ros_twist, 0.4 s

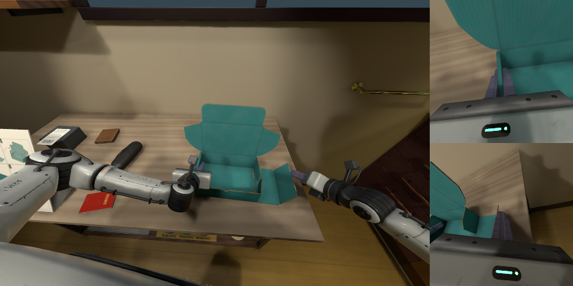R 538 -210 50, 69 43 -59, 7 -84 -53, 0. L 505 158 33, 82 8 -57, 9 -100 0, 9. Base. Head 12 45. Camera 147 17 548, 69 15 -70, 21 -98 0

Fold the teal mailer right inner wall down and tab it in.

right_twist: {linear: {x: -0.007, y: 0.100, z: 0.048}, angular: {x: 0.48, y: 0.03, z: 0.00}}
right_gripper: {position: 0.066}
left_twist: {linear: {x: 0.000, y: 0.000, z: 0.000}, angular: {x: 0.00, y: 0.00, z: 0.00}}
left_gripper: {position: 0.009}
cmd_vel: {linear: {x: 0.000, y: 0.000}, angular: {z: 0.000}}
head: {pan: 0.00, tilt: 0.00}
